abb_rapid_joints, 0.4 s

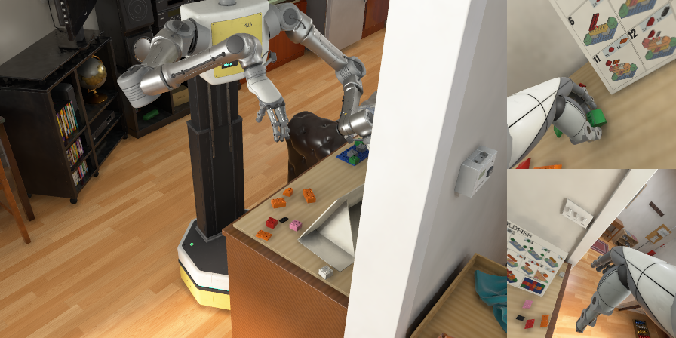R joints 71 59 -40 99 -117 90 -133, 660 -201 457, 0 0 -100, 100 0 0, 104, tips 9 -10 133, 25 112 135, 7 113 135, -11 113 131. L joints 19 48 -49 100 11 -62 72, 604 335 31, 0 0 -100, -97 -24 0, 37, tips 14 -25 134, 25 -79 135, 7 -77 135, -11 -44 71. Torso joints 901. Base. Camera 1718 -911 1187, -70 43 -57, 53 85 -2
T_ROB_R: MoveAbsJ [71.2,58.8,-40.2,98.8,-117.2,90.5,-132.7], vmax, fine, tool0;
T_ROB_R: g_MoveTo 103.7;
T_ROB_R: Set_thumb [8.8,-10.0,133.1];
T_ROB_R: Set_index [24.9,112.2,134.9];
T_ROB_R: Set_middle [6.5,112.7,135.3];
T_ROB_R: Set_ring [-11.4,113.1,131.3];
T_ROB_L: MoveAbsJ [19.1,48.3,-48.6,100.4,10.7,-61.7,72.2], vmax, fine, tool0;
T_ROB_L: g_MoveTo 37.3;
T_ROB_L: Set_thumb [14.3,-24.5,134.4];
T_ROB_L: Set_index [25.2,-78.6,135.1];
T_ROB_L: Set_middle [6.8,-77.4,135.1];
T_ROB_L: Set_ring [-10.6,-43.5,71.3];
Set_torso [901.2];
Set_base [0.0,0.0,0.0];

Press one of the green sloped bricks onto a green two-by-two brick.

T_ROB_R: MoveAbsJ [71.1,58.8,-40.3,98.9,-117.3,90.4,-132.7], vmax, fine, tool0;
T_ROB_L: MoveAbsJ [19.4,48.6,-49.4,100.0,10.4,-61.1,73.0], vmax, fine, tool0;
T_ROB_L: g_MoveTo 23.0;
T_ROB_L: Set_thumb [15.7,-32.3,134.4];
T_ROB_L: Set_index [25.2,-71.8,135.1];
T_ROB_L: Set_middle [7.0,-69.2,135.2];
T_ROB_L: Set_ring [-10.6,-43.8,71.0];
Set_torso [902.0];
